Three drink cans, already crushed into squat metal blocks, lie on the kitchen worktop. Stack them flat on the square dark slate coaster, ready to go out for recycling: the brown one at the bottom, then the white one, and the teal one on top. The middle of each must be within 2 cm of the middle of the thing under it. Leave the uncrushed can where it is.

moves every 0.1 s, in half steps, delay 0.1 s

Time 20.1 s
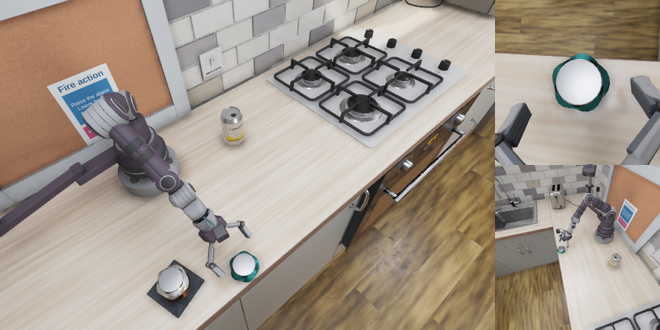C551 R486656313549581468445500417092e436582344

R517544490500500500460
R511534493498500500460
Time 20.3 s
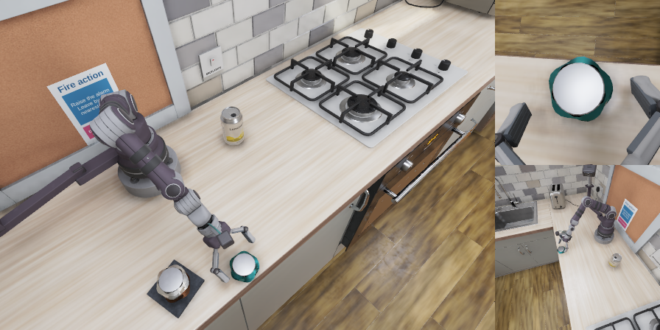C551 R487660312549581468445500417092e438586343

R507524495498500500460
R502514498500500500460
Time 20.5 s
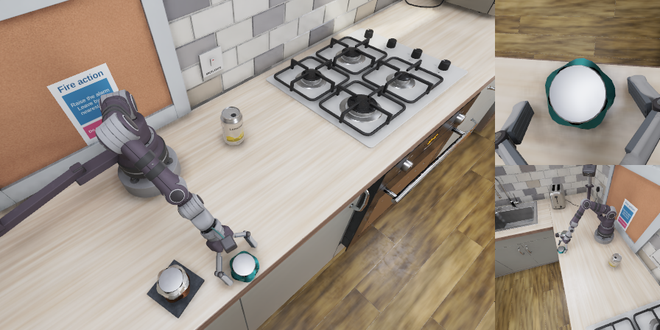C551 R488663311549581467445500417081e439588343

R502506498500500500460
R500502500500500500460
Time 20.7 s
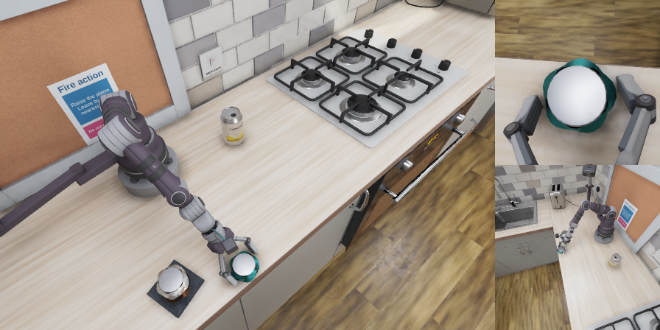C551 R488663311549581467445500417065e439589342

R500500500500500500460
R500500500500500500490
